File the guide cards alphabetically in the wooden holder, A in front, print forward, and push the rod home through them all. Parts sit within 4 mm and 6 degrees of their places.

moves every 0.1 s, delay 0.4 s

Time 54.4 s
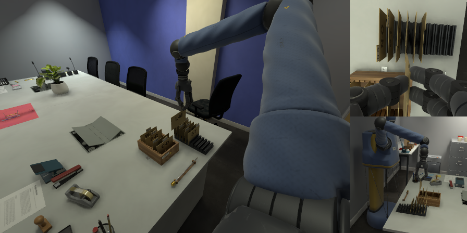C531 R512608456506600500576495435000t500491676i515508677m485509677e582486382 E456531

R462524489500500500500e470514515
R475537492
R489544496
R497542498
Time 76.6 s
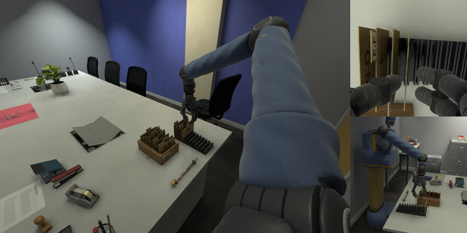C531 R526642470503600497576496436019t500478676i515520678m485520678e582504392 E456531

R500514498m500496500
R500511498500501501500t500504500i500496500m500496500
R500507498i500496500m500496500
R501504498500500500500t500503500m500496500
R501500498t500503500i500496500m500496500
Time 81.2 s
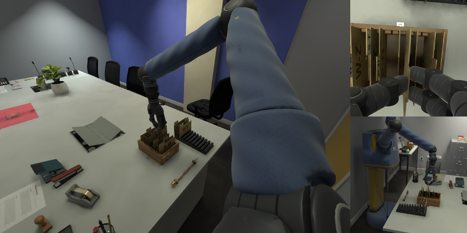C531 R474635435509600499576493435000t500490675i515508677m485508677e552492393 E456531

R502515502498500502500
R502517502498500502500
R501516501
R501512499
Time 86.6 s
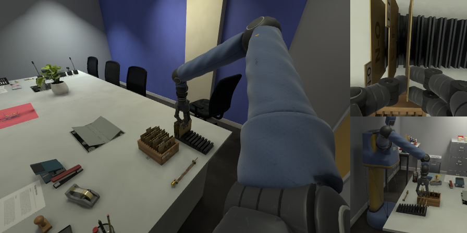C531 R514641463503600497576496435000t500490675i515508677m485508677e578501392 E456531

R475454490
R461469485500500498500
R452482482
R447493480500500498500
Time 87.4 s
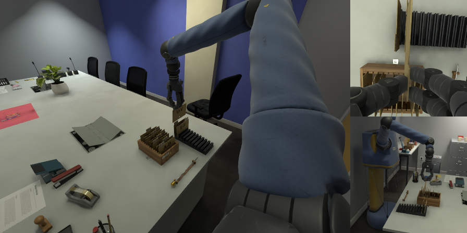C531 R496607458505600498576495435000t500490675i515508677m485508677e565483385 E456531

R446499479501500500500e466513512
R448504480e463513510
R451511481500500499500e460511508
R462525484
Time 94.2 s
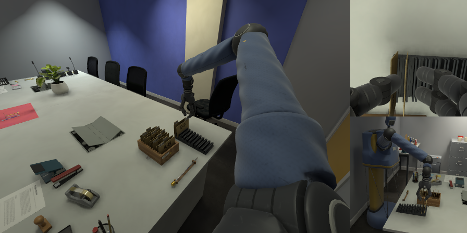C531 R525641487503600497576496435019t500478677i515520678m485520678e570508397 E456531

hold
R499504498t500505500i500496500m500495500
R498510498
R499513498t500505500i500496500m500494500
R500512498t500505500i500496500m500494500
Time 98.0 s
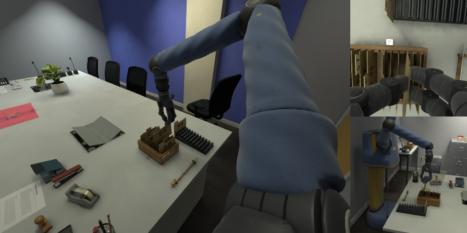C531 R489628439508600500575494434000t500491676i515509677m485508678e568493391 E456531

hold
R500502500498498502500
R500505500497498503500
R500507499498498503500
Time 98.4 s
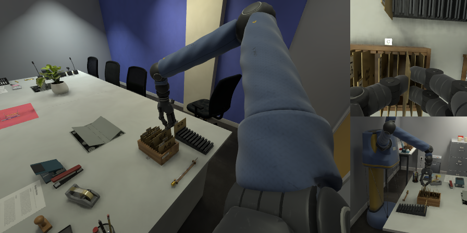C531 R489633439508600500575494434000t500491676i515509677m485508678e568495392 E456531

R499507497
R500507497500500501500
R501509499499500501500
R502513501498500502500
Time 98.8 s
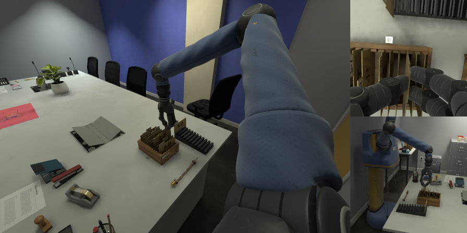C531 R489634439505600498577495436000t500491676i515509677m485508678e570497392 E456531

R503517502498500502500
R503518502498500502500
R501517501
R500513500
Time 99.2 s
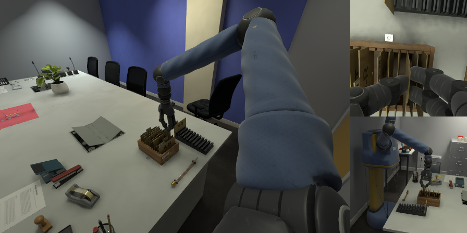C531 R489638439504600497577495437000t500491676i515509677m485508678e570499393 E456531

R500508498
R500503498
hold
hold
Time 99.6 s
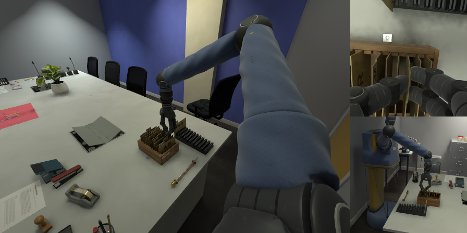C531 R490646440502600494577495437000t500491676i515509677m485508678e570504395 E456531

R500498499t500522488i500484492m500481491
R500496499t500508497i500494498m500493498
R500493499t500499500i500501500m500501500
R500489498t500498500i500502500m500502500
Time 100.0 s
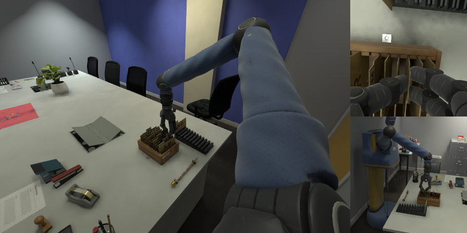C531 R490648440502600494577495437000t500491676i515509677m485508678e570505396 E456531

R500481499t500497499i500503499m500503499
R502474502t500497499i500504499m500504499e503493496
R508473517501501499500t500490499i500510500m500511499e501495497
R515479533t500491500i500508501m500510500
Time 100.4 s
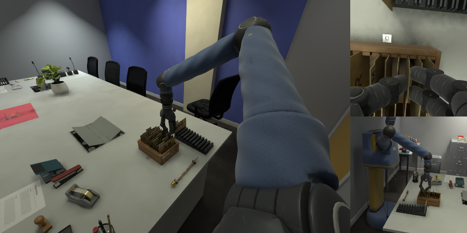C531 R490646440501600494577495437000t500488677i515511678m485510679e570504395 E456531

R518488544501501499500m500507500
R519495548t500498501
R520500548502501499500
R520502545
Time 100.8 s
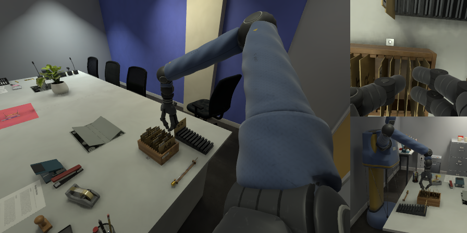C531 R493637447502600495577495436015t500480676i515518677m485518678e572500394 E456531

R514505532502500499500
R508508519
R503506507
hold
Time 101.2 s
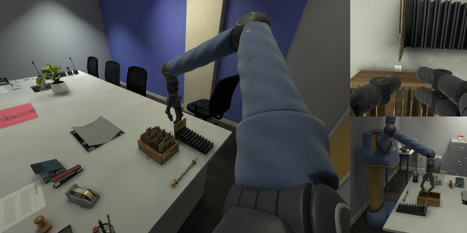C531 R500637465503600495576495435019t500478677i515520678m485521678e568501395 E456531

hold
R500498498
Rt500503500i500498500m500498500
R500504498t500505500i500496500m500495500
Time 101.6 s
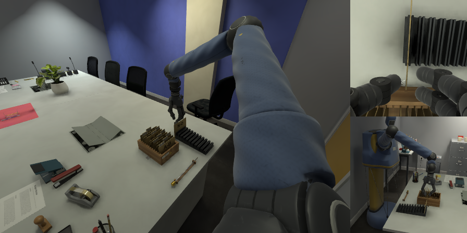C531 R503640473503600496576495435019t500478677i515520678m485521678e563503396 E456531

R500510498t500505500e499513506
R501514498t500505500i500496500m500495500
R501513498t500505500i500496500m500495500
R501508498t500505500i500496500m500495500
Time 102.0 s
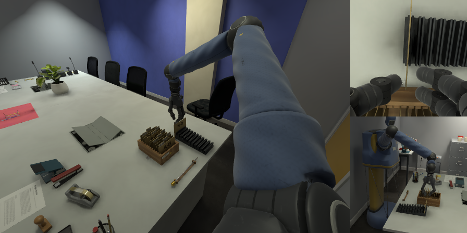C531 R503640473503600497576495435016t500481677i515518678m485519678e564503397 E456531

R500503498t500505500i500496500m500495500
Rt500505500i500496500m500495500
R500499497i500496500m500495500
Rt500500499i500496500m500500499
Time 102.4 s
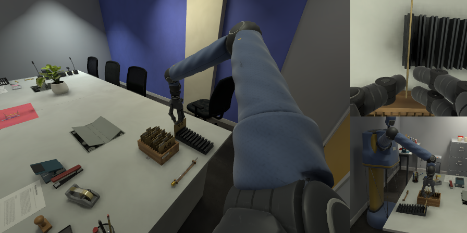C531 R503646472504600497576495435004t500487677i515514678m485513678e564507398 E456531

Rt500509496i500494498m500493497
R501498499t500520490i500487494m500485493
R501496499t500530483i500480489m500477489
R500487498t500529483i500479489
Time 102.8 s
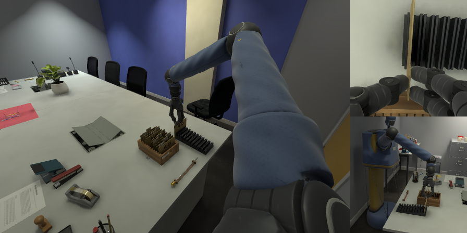C531 R503647472503600497576495435000t500489677i515511678m485510679e564507398 E456531

R500476498m500477489
R500461498i500479489
R500449498
R499442497e498478490
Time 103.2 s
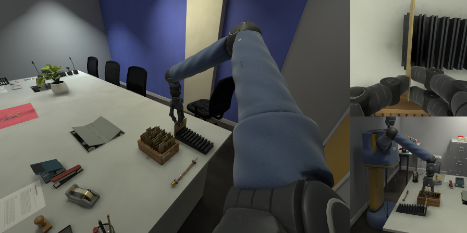C531 R504645472503600497576495435000t500491676i515510677m485509678e565507398 E456531

R497442496500500499500e496478490
R489449488
R477457479501500498500
R467472470
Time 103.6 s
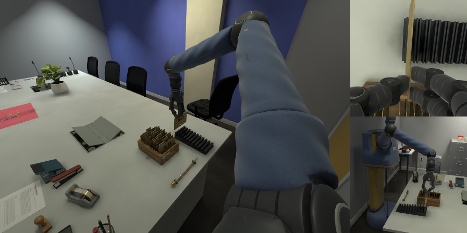C531 R503627472503600497576496435000t500491676i515509677m485509678e567497393 E456531

R462485464
R460495461500500498500
R459498461e480497502
R458499461500500499500e480499502
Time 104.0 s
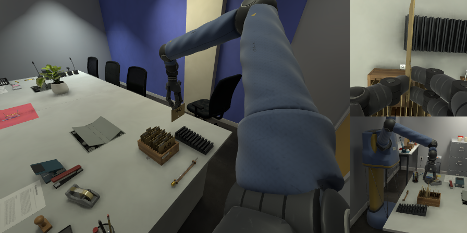C531 R495610465504600499576496435000t500491676i515509677m485509678e564487388 E456531

R458499461e479499502
R458501461500500500500e476499502
R459505462500500499500e474501504
R467520468
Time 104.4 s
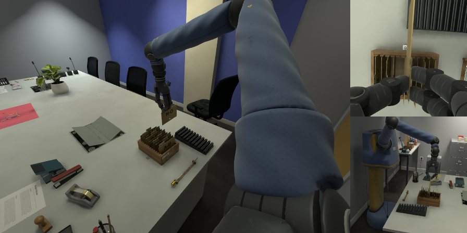C531 R479609449507600499576494435000t500491676i515509677m485509678e557484387 E456531

R476535477500500500500
R488545487
R496545494
R500535498
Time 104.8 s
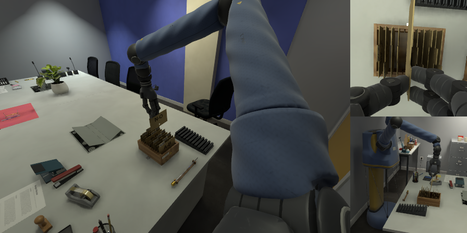C531 R464611436508600500576494435000t500491676i515509677m485509678e550483388 E456531

R500523499
R500510499
R500502498
hold
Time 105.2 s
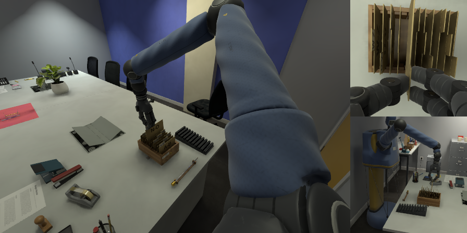C531 R459631431509600500576493435000t500491676i515509677m485509678e542491393 E456531

hold
R500503500
R500507500
R500508499
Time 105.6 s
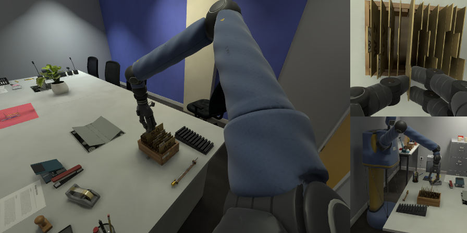C531 R459634431508600500576494435000t500491676i515509677m485509678e542493394 E456531

R499506497e499510505
R500506498500500501500
R501508499499500502500
R503511501498500502500
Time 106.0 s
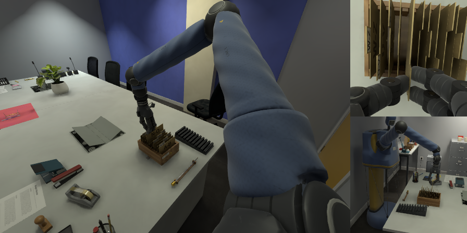C531 R459636432508600500576494435000t500491676i515509677m485509678e541494394 E456531

R503514502498500502500
R502516502498500502500
R501515500
R501512499
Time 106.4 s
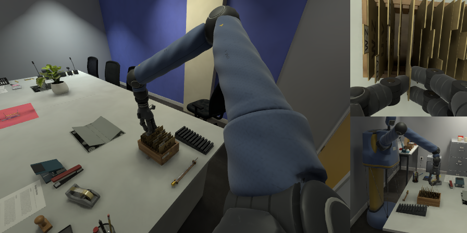C531 R459640432506600498576494435000t500491676i515509677m485509678e542498396 E456531

R500508499
hold
hold
R500499498i500478488
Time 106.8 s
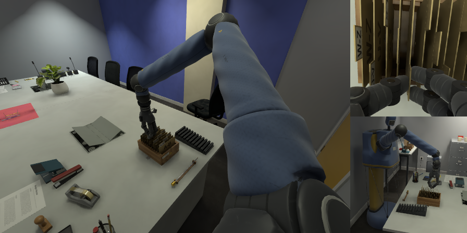C531 R460647432505600496576494435000t500491676i515509677m485509678e543502398 E456531

hold
hold
hold
R500498499t500514493i500489495m500488495
R500497499t500499500i500499500m500499500
